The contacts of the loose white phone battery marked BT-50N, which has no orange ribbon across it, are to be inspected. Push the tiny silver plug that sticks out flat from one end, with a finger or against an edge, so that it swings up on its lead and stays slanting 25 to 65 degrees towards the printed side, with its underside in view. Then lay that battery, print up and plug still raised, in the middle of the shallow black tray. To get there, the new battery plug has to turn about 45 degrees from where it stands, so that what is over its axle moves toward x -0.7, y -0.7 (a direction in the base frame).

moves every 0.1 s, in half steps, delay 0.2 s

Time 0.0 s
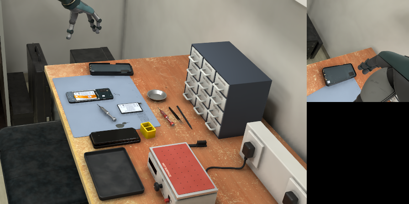C532 R451677639500600500572500569096t515488623i521606624m504606625e371600558

hold
Rm500498500
Ri498500500m500481499
Ri496500500m500456485
Ri495500500m501445462
Rm502458456
Ri498500500m502482468
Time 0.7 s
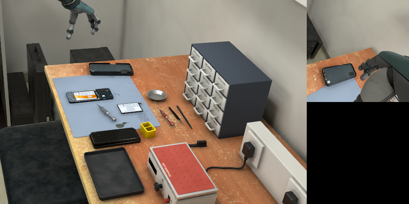C532 R451677639500600500572500569081t515488623i518606624m504562610e371600558

hold
Rm500499494
Rt500501500i499499500m500500496
R506504489501502498500t500505501i500495501
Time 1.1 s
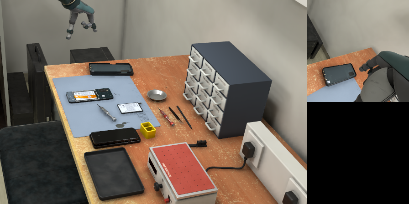C532 R451677639500600500572500569072t515488623i516605624m506544578e371600558

R518510473506506495500t500522504i500478504m500499497
R531514456509510492500t500503501i500498501m500500499
R540520442511514489500
R547526433513516487500
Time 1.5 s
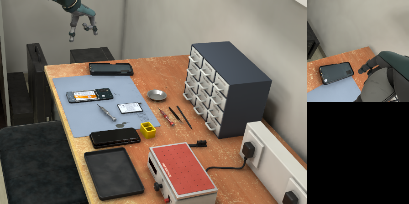C532 R454678635503600503574496567054t515499626i515593627m506543574e371599556

R550530425514518485500
R554538423512518484500
R553546425512518484500
R551554428512518484500
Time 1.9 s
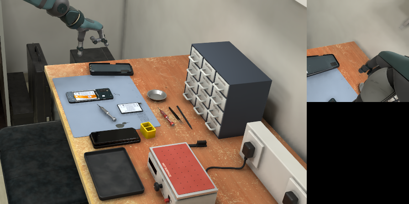C532 R464684621514598511581482556064t515493625i515601625m506544574e371597551

R547558430511516483500
R543560435509514485500
R541560441508514486500
R538556448507512488500
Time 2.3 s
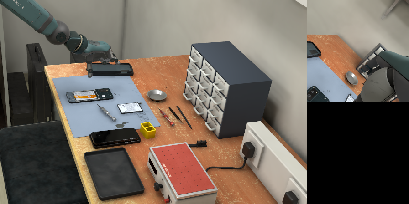C532 R475696606527595517584468543065t515493624i515601625m506544574e377599549

R531548453506510489500
R526540460505510491500
R524534466503508492500
R516524477502506494500
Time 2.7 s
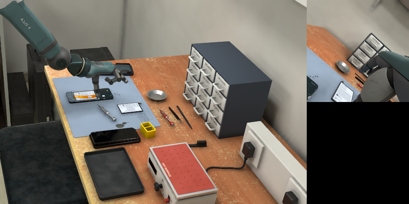C532 R483707596537591519585459534065t515493624i515601625m506544574e386605549

R506510489
hold
R501500498500500500500
hold
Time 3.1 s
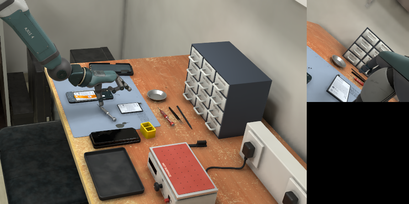C532 R486711592540589519584455530065t515493624i515601625m506544574e391608549

R506502502498500506500
R517508508495500514500
R526514512491500521500
R532516514489500527500
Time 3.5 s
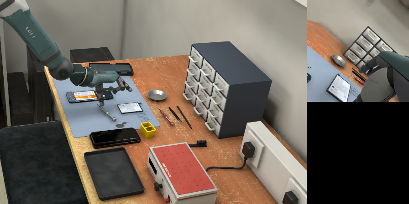C532 R487712592538591518586458531065t515493624i515601625m506544574e391608549

R533514516489500527500
R533516516489500527500
R533516516489500527500
R532516514489500527500
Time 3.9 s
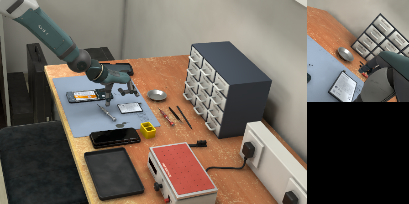C532 R493716595519598511592478533065t515493624i515601625m506544574e395612551

R527520511491500521500
R519530507493500515500
R510532503497500508500
R504526501
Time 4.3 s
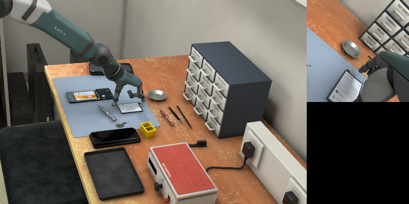C532 R499720598501600504594498534065t515493624i515601625m506544574e402620554

R500516500500500500500
hold
hold
R498498499t500507500i500494500
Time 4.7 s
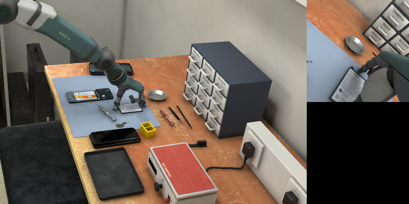C532 R499725598499600503594500534065t515493624i515601625m506544574e405625555

R498494499t500512500i500489500
R500494500t500511500i500489500
Rt500510500i500489500
Rt500503500i500496500
Rt500504501i500495501m500500498
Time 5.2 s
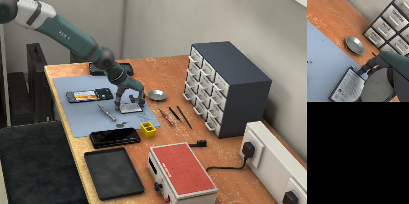C532 R499724598498600503594501534050t515503625i515591625m506544574e405624555

Rt500506500i500492500m500500497
hold
hold
Rt501506500i501493500m500500499
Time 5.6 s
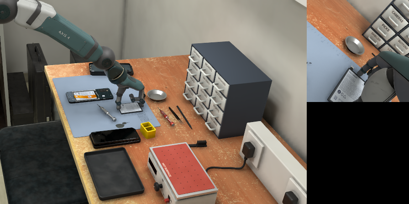C532 R499723598499600503594500534044t515507625i515588626m506544572e405624555

Rt501507500i501493500m500500499
Rt501508500i501493500m500500498
Rt500509500i500492500
Rt500510500i500491500m500500498
Rt500511499i500490499
Rt501512499i501489499
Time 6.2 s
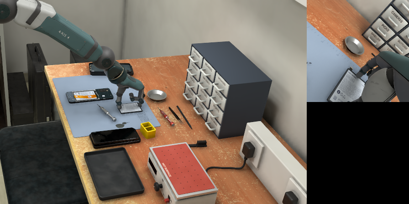C532 R499723598499600503594500534040t515508625i515583625m506544568e405624555

R500502500t501514499i501488499m500500499
R500500500
R500496500t501516499i501486499m500500498
R500490500t501517499i502485499
R498484499t501518498i502484498
R497478490504502495500t501519498i501482498m500500499
R497470480506504489500
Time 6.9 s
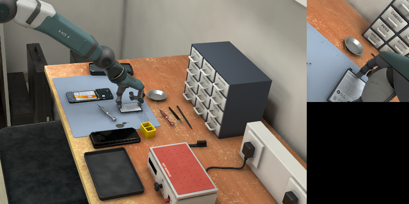C532 R499722598499600503594500534040t515509625i515583626m506544567e405624555

R495458471508504483500t501521498i501480498m500501499
R492452461507506481500t501522497i501479497m500501498
R492450445508508476500t501523497i501478497
R490452431510512475500t501524497i501476497
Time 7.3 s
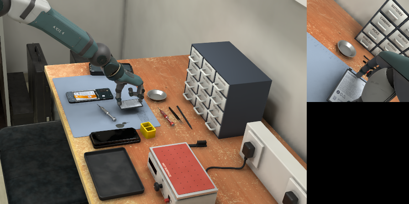C532 R499715594508599507594490531040t515509625i516584626m506544565e399615550

R486462416510514475500t501525496i502475496m500500499
R487476406508516476500
R489486400506518479500
R490490399505518481500
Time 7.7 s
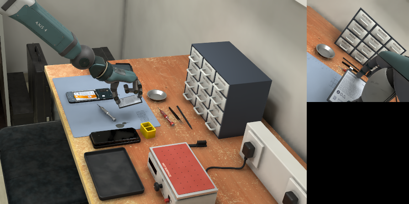C532 R497706581526596512593472523040t515509625i515583626m506545564e393608544

R489492400504518485500
R490496399502518494500
R493500398500520503500
R493506398500520510500
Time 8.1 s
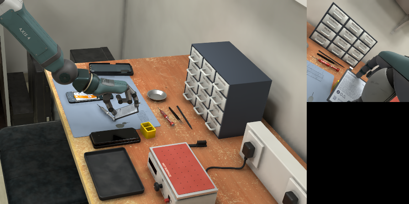C532 R495703557541590511590458507040t515509625i516584626m506545563e388603535

R493508398499520514500
R494510400499520517500
R495512402500518520500
R494514410501518518500
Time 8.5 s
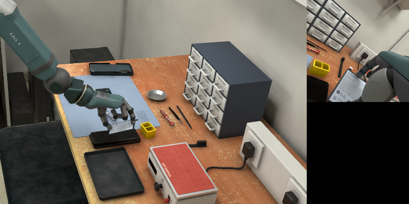C532 R493704535536593506593465494040t515509625i516584626m506545563e386602528

R494520420502516517500
R495524431502514517500
R497526442502510514500
R497522455501508511500
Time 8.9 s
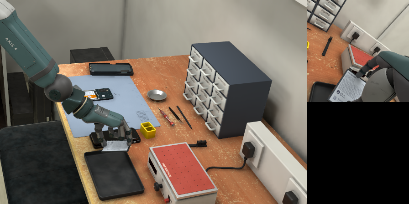C532 R491708519525597504596476482040t515509625i516584626m506545563e387602524

R498512473
hold
R500500497500500500500
R498500499
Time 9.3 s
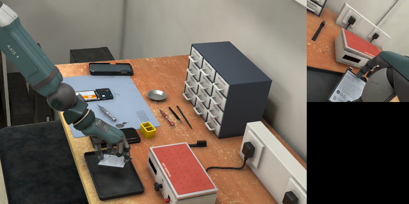C532 R490712510517599504596485476040t515509625i516584626m506545563e390604521

hold
hold
R503516502503502500500
R508532503504504498500
R508534503
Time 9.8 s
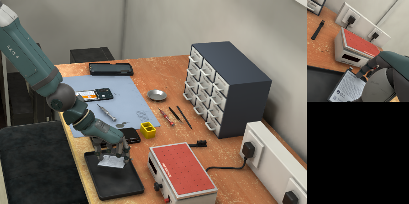C532 R490712509517599504596485476040t515509625i516584626m506545563e390604521

R503526502503502500500
R502516501
R500512500
R500510500
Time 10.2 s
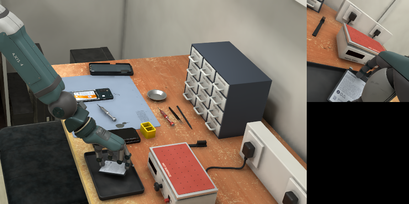C532 R492719510517598506595485473040t515509625i516584626m506545563e395608520

R500508500
R501504498500500503500
R501502498501500508500
R503504500501500511500
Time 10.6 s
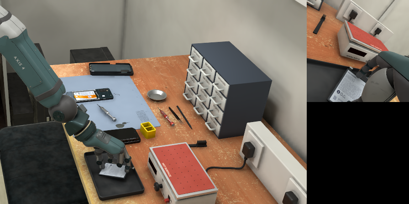C532 R492721510517598506595485473040t515509625i516584626m506545563e396609520

R503504500501500508500
R503504500501500508500
R503504500501500508500
R503502500501500508500
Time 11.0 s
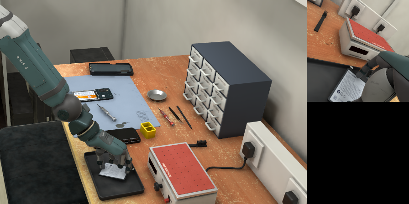C532 R492722510511599507596491473040t515509625i516584626m506545563e397610520

R503502500501500508500
R503502500501500506500
R501500498499500504500
R500500500500500503500
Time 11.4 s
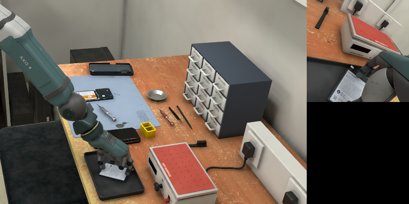C532 R492723510504600508596498473040t515509625i516584626m506545563e398611520

hold
R498498499
R497496498
R494496495
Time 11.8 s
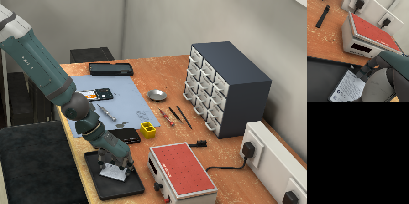C532 R492723510502600509596500473040t515509625i516584626m506545563e398611520

R491500495
hold
hold
hold
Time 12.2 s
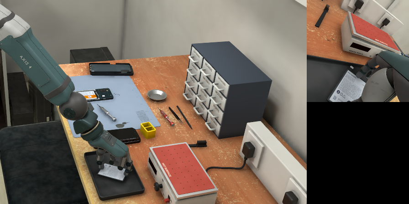C532 R491723509502600508596500473040t515509625i516584626m506545563e397610519

Rt501523497i501477497
Rt501514499i501486499m500499504
Rt500502500i500499500m500500506
Rt500498500i500503500m500498508
Rm500499507
Rt500497500
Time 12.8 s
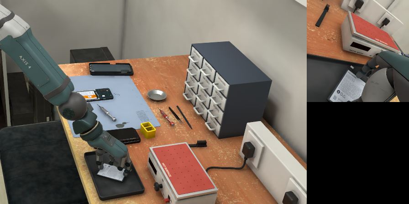C532 R491723509502600508596500473040t516509625i516584626m506544567e397610519

R498498499t500496500i500504500
R498496499
R500494500t500494500i500506500
R500490500
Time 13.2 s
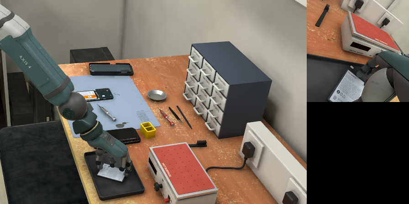C532 R491722509502600508596500473044t515507625i515587626m506543574e397610519

R500480500
R500468500500500497500
R492456501499500492500
R475446503498500486500
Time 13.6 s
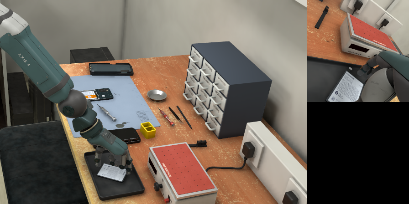C532 R491719509502600508596500473052t515501625i515593626m506543574e395608520

R458446505497500478500
R441454508496502472500
R433460509496502469500
R433464509495500471500
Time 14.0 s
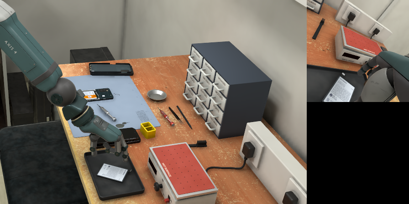C532 R486709510513599506596489473052t515501625i515593626m506543574e386602521

R435468508495500474500
R441470508497500475500
R450474506497500478500
R455478506497500480500
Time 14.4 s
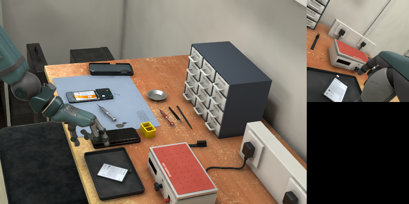C532 R472700512535594503590467473052t515501625i515593626m506543574e371594524

R469484504498500486500
hold
hold
R500502500
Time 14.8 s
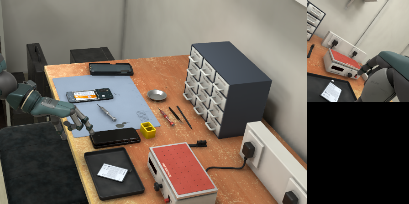C532 R463695513549587501584452474052t515501625i515593626m506543574e362591525

hold
R508506499501500506500t500492500i500508500
R527520498502500514500
R542532495503500520500
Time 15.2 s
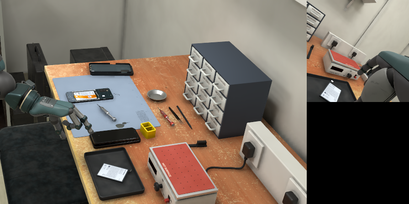C532 R463695513549587501584453474052t515501625i515593626m506543574e362591525

R550540494503500522500
R553542493503500525500t500499500
R552542495505500526500
R552542495505500526500
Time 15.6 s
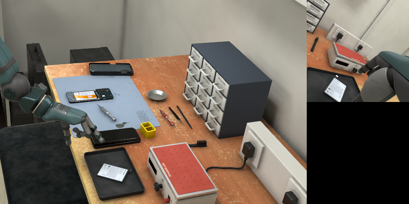C532 R471702512537593503590465473063t515493625i515599626m506543574e371594524

R553542493503498525500
R553540493503498525500
R550540494503500525500
R541540493503500520500
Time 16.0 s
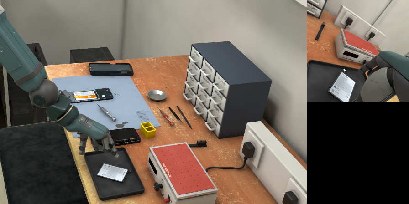C532 R482711511517598506595485473064t515492624i515599626m506543574e384601522

R526540495501500511500
R514536498501500506500
R506528499
R500518500
